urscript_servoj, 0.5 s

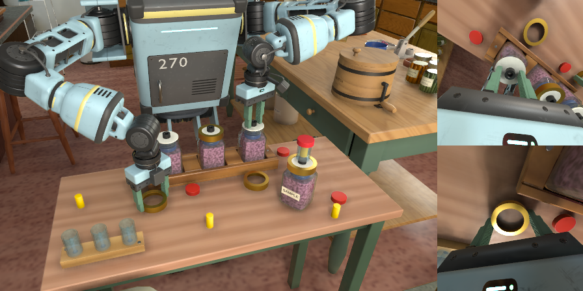R joints 112 37 -116 105 -98 64 39, 460 -182 16, 1 0 -100, -51 86 0, 72. L joints 126 39 -108 132 91 -76 114, 350 141 150, 0 0 -100, 39 -92 0, 34. Torso joints 441. Base. Camera 1166 -198 627, -81 23 -54, 27 96 0
servoj([1.9580, 0.6430, -2.0311, 1.8275, -1.7107, 1.1203, 0.6868]) # right
rq_move(88) # right
servoj([2.2014, 0.6856, -1.8861, 2.3007, 1.5959, -1.3241, 1.9895]) # left
rq_move(176) # left
set_torso([0.441])
set_base([0.000, 0.000, 0.0000])

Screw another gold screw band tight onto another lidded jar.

servoj([2.0698, 0.6749, -2.0074, 1.8984, -1.6230, 1.1873, 0.5623]) # right
rq_move(113) # right
servoj([2.2636, 0.6926, -1.8517, 2.2999, 1.6798, -1.3509, 1.9696]) # left
set_torso([0.440])
